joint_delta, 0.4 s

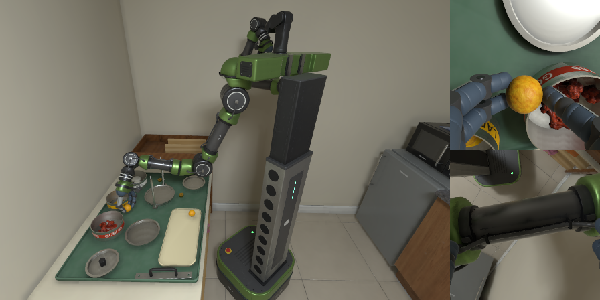R joints -5 80 126 -4 115 2, 276 -195 1514, 0 0 -100, 100 0 0, 126, tips 0 -75 146, 12 74 147, -12 74 147. L joints 55 17 85 -43 -84 -115, 308 703 918, -8 9 -99, -54 84 12, 27, tips 0 23 145, 12 -21 147, -12 -21 147. Torso joints 699. Base. Camera -605 895 1697, 65 -59 -48, -66 -75 3

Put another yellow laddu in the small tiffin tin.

R500500501500499500500 L397675233426469679485t500497500i500503500m500503500 B500500500
